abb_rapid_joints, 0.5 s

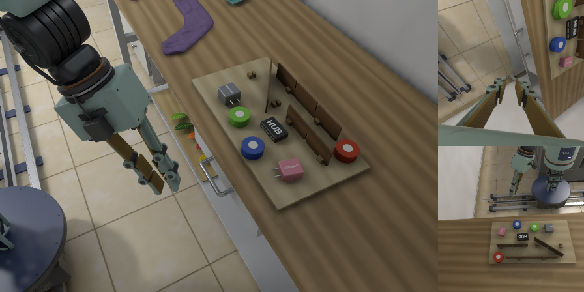R joints 38 38 130 22 -14 62, 574 -467 178, 27 -33 -91, 78 -47 40, 28. Torso joints 154. Base. Camera 495 -850 755, 30 55 -78, 88 -47 0
MoveAbsJ [38.2,38.3,130.1,22.2,-14.0,61.8], vmax, fine, tool0;
g_MoveTo 27.7;
Set_torso [153.8];
Set_base [0.0,0.0,0.0];

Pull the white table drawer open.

MoveAbsJ [40.2,40.6,133.4,-14.3,-28.7,78.9], vmax, fine, tool0;
Set_base [0.1,-0.2,0.0];
